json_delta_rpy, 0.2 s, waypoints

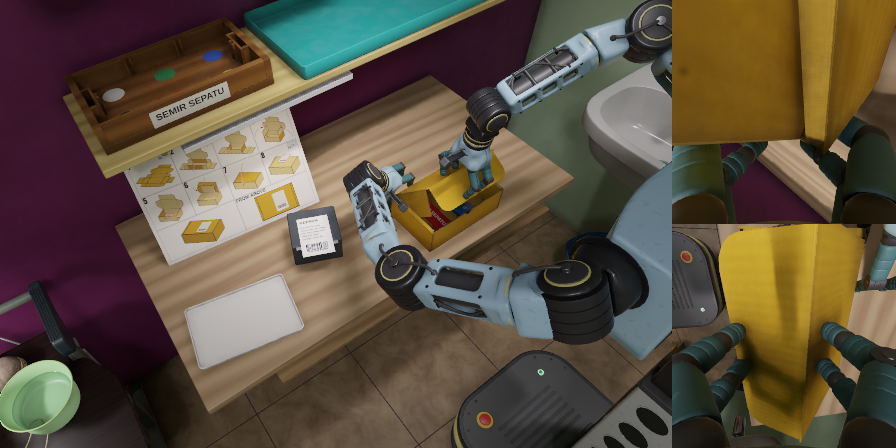R 471 20 929, 15 -1 -99, 99 -2 15, 61, tips 18 -39 131, 19 38 131, -19 38 131, -19 -39 131. L 621 75 817, 20 -68 -71, 15 74 -66, 30, tips 19 23 131, 19 -23 131, -19 -23 131, -19 23 131. Base. Camera -45 689 1786, 53 -33 -78, -58 -81 -5

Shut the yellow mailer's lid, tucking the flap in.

{"right": {"position": {"x": 7.0, "y": 1.1, "z": -40.0}, "rotation": {"roll": 0.0, "pitch": -10.7, "yaw": 0.0}, "grip": 0.53, "thumb": {"thumb_x": 0.2, "thumb_y": 1.0, "thumb_z": 0.4}, "index": {"index_x": 0.0, "index_y": -0.6, "index_z": -0.1}, "middle": {"middle_x": 0.0, "middle_y": -1.0, "middle_z": -0.1}, "ring": {"ring_x": 0.0, "ring_y": 1.2, "ring_z": 1.0}}, "left": {"position": {"x": -0.5, "y": 0.2, "z": -0.1}, "rotation": {"roll": -0.1, "pitch": 0.0, "yaw": 0.0}, "grip": 0.26, "index": {"index_x": 0.0, "index_y": -0.1, "index_z": -0.1}, "middle": {"middle_x": 0.0, "middle_y": -0.1, "middle_z": -0.1}, "ring": {"ring_x": 0.0, "ring_y": 0.1, "ring_z": -0.1}}, "base": {"forward": -0.1, "left": -0.3, "turn_left": 0.0}}
